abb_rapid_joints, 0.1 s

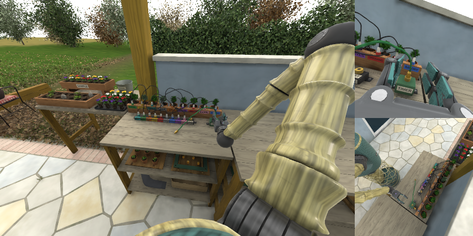R joints 165 51 -40 137 -13 89 155, 510 -693 146, 72 -69 0, -69 -72 0, 56. Torso joints 569. Base. Head -36 35. Camera 122 -55 615, 66 -48 -57, -59 -81 0
MoveAbsJ [165.0,51.2,-39.8,136.6,-13.1,89.1,155.3], vmax, fine, tool0;
g_MoveTo 56.0;
Set_torso [569.1];
Set_base [0.0,0.0,0.0];
Set_head [-35.9,35.0];

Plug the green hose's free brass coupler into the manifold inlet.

MoveAbsJ [162.5,50.5,-34.6,137.4,-6.5,89.5,155.0], vmax, fine, tool0;
